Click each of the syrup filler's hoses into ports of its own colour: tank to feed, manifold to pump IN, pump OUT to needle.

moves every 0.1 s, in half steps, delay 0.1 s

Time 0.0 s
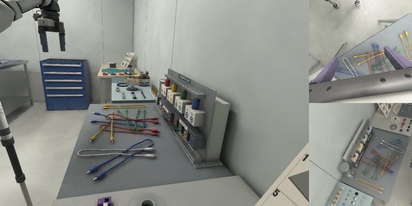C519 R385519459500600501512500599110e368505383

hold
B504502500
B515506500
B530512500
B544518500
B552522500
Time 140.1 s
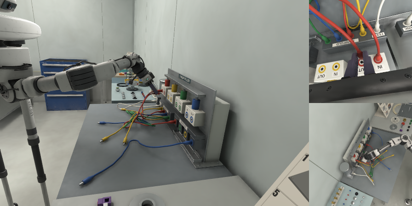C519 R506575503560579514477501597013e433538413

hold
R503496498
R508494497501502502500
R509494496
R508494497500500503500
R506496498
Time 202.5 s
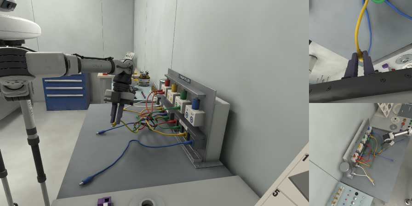C519 R464583415492593464598500479013e402524375

R549466558500438500500
R549476558500438500500
R551482559500438500500e526498528
R549484561500436500500e522498526
R548482559499436498500e520500523
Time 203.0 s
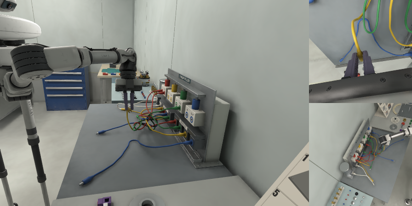C519 R477574430512593464594501534013e410522383

R548482559499438498500e520506520
R549484561500438500500e520506520
R551486559500438500500
R548488559500436500500
R548488559502436499500
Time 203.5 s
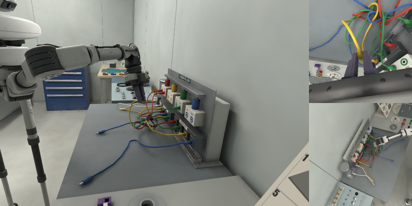C519 R489570445530592475561501579013e416523389

R548490559502436499500e521518517
R549492561502438499500e523520520
R548496556500440497500e524520522
R546500553500444497500e524524522
R541506547502452499500e523524523
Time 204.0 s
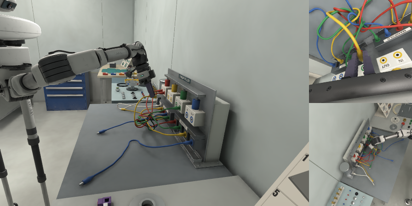C519 R502567460540592496510500599013e422529394

R536512540500460500500
R530518530500472500500
R525520519502482499500
R517520509502490499500
R514520505
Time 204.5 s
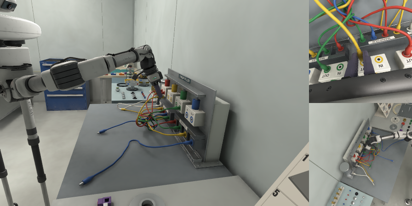C519 R511571470540591509479500598013e427535400

R508516504
R504510502
R502504499
hold
hold
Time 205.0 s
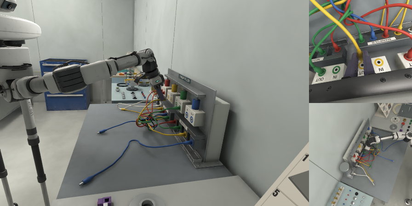C519 R513574470540591510477500597013e428537400

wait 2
R503498500
R506498498500502503500
R508496497
R508498497
R507498500
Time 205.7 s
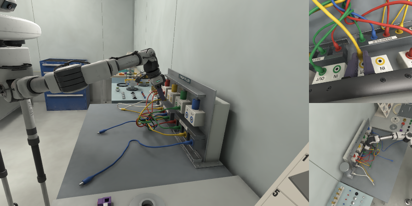C519 R514574470539592509478500597013e429537401

R508500501
R510500503
R510500503
R510502503
R511502501
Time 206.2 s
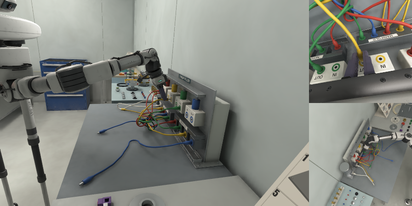C519 R516574470539592509478500597013e429537403

R512502503
R512502503
R512502503500500497500
R515502503e501496504
R515500503502500496500
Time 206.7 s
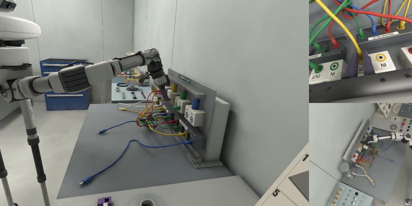C519 R519574470539592509477500597013e431538405

R516500505
R521500504501500494500
R524500505
R528500507503500490500
R528500507
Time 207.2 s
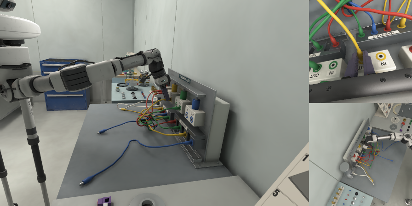C519 R520574471538592509477500597013e431537407

R528500507503500490500
R533500507503500488500
R536500508503500485500
R536500508
R536500508505500486500
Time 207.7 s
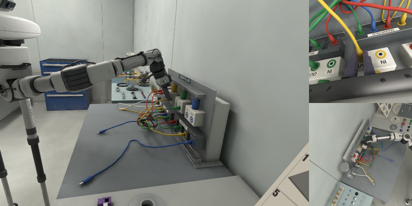C519 R522574471540591509477500597014e432538408

R536502508
R503504500500500500500
hold
hold
R505504504500500500500
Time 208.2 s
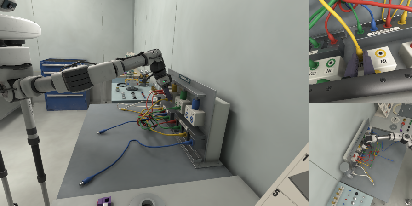C519 R522574471540591509477500597013e432538408

hold
hold
R500502500
hold
hold
hold
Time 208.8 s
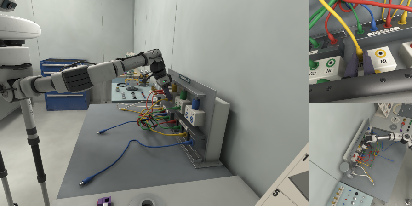C519 R522574471541591509477500597013e432538408

R500500500
hold
hold
hold
R500500500500500500512
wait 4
R500498500
R498496501
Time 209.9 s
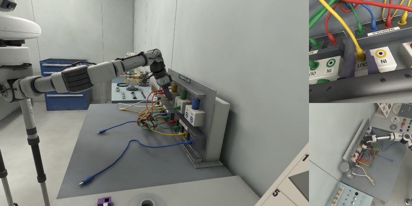C519 R522574471541591509477500597025e432538408

R494488499500498500500
R486478495500496500500
R475472494500486500500
R466470491500476500500
R456474486500462500500
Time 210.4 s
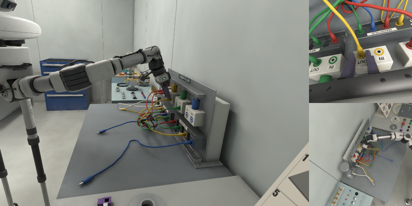C519 R519570471540591511473500596025e430537406

R448480485501450502500e474504447
R439488483500436503500
R434496483501426502500
R433506481501422502500
R434512480501420502500e481540459
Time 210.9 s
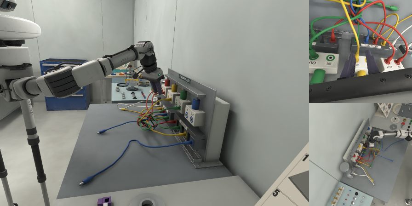C519 R506565467531591529431500573025e424540392

R433514481501420502500e487538470
R430516481501420502500e488538474
R431520479501420502500e491536482
R431522479501420502500
R433522481501420502500
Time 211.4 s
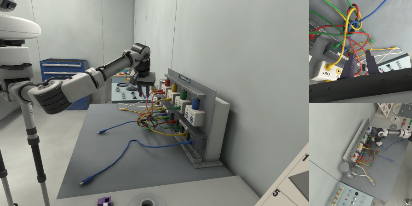C519 R488568462505590543401501511025e421550384

R433522481501418502500e499512496
R431524479500418503500e490474490
R432524477500420503500e486456488
R432526477500422503500e481446489
R434526480501422502500e482438493
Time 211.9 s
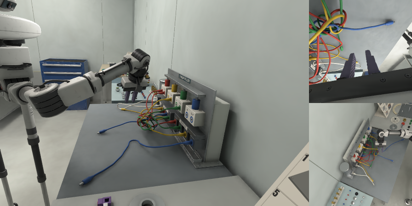C519 R470575456475590536418500443025e419550381

R433532478500420503500e483442498
R433538478501420504500e490464500
R435548477501422504500e493476500
R437558480501424502500e493478500
R443566481501432502500e494486499
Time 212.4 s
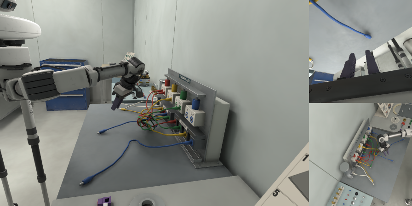C519 R453584451457589511475500403025e415539380

R449570483500440503500e500508497
R462566486500454503500e503512498
R473558491500466500500e502498503
R482540493500478500500e501490504
R490526497e501500502
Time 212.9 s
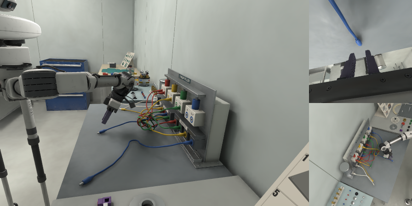C519 R441601447456589490524500403025e415538380

R497514500500496500500e500502500
hold
hold
hold
hold
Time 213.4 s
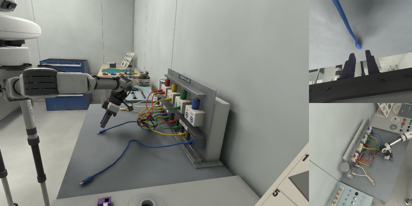C519 R439604447457589487529500404025e415538381

hold
hold
R503500500
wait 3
R501506502502500496500
R501514502503500490500
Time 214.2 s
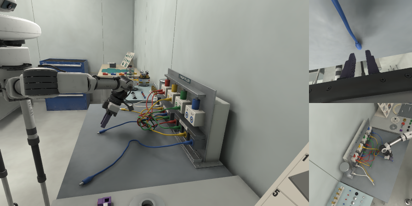C519 R440604447457589487529500404025e415538381

R501524502505498486500
R501532502505498484500
R501532502503498488500
R500528500502500493500e496504495
R500520500e500500500
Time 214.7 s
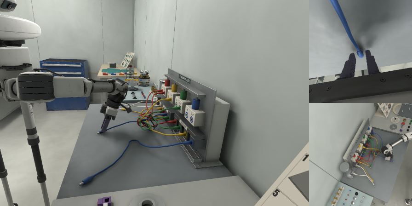C519 R440611448467594490530500405025e413540378

R500514500e500506497
hold
hold
hold
R500500500499500498475
hold
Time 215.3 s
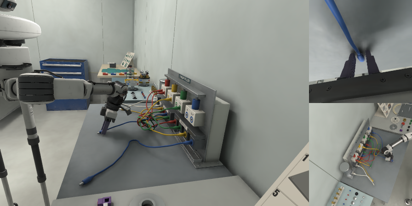C519 R440613448467594490530500405025e413541377

R500500500500500500500
hold
hold
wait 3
R500494500
R500486500
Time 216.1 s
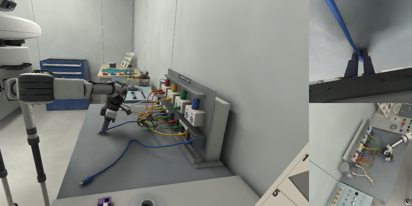C519 R440613448468594490530500404013e413541377

R503472500500502500500
R506460498500506500500
R514442495500516503500e490470500
R522428493500526503500e487460503
R533420490500536503500e487462503
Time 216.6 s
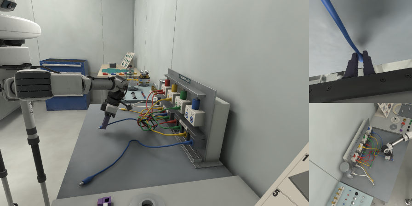C519 R441605447467594492525500403013e412537377

R540418487499546506500e487466503
R548424484499556506500e487468503
R552434483499560506500e488474501
R554446481502562506500e490480500
R555456480502562506500e492486499
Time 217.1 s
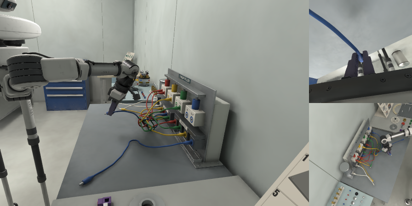C519 R452585443462592507482500402013e408528378

R555468480504564505500e497508492
R557476482504564505500e497524487
R555482480504564505500e496518488
R555482480502562503500e493508490
R555482480504562502500e493518485
